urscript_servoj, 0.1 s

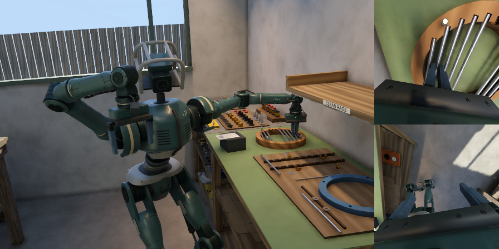R joints -14 133 38 94 -47 101 -152, 383 -323 315, 0 0 -100, 0 -100 0, 110. L joints 75 101 -79 56 -86 89 -84, 211 761 41, -1 0 -100, -64 -77 1, 7. Torso joints 318. Base. Camera 1188 -689 623, -78 56 -28, 59 80 -7
servoj([-0.2495, 2.3159, 0.6579, 1.6429, -0.8160, 1.7637, -2.6454]) # right
rq_move(0) # right
servoj([1.3038, 1.7593, -1.3833, 0.9805, -1.4944, 1.5450, -1.4679]) # left
rq_move(239) # left
set_torso([0.318])
set_base([0.000, 0.000, 0.0000])

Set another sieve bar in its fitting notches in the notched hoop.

servoj([-0.2504, 2.3162, 0.6578, 1.6422, -0.8161, 1.7636, -2.6459]) # right
servoj([1.3043, 1.7595, -1.3876, 0.9796, -1.4853, 1.5404, -1.4713]) # left
rq_move(255) # left
set_base([0.000, 0.000, -0.0001])
